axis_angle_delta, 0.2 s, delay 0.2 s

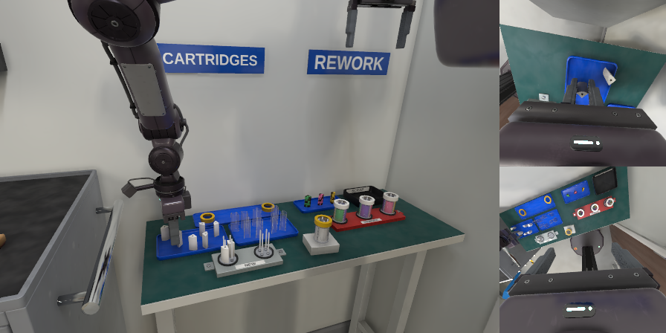R 443 30 496, 0 0 -100, 0 -100 0, 110. L 376 503 39, 0 -1 -100, 95 30 -1, 20. Base. Camera -216 367 439, 94 -8 -34, -8 -100 2

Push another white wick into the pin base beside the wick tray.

right position: 0.0 0.0 0.0
left position: -0.8 -1.5 6.5; rotation: 0.01 -0.01 -1.00 4.0; gripper: 1.8
base: 0.0 0.0 0.0
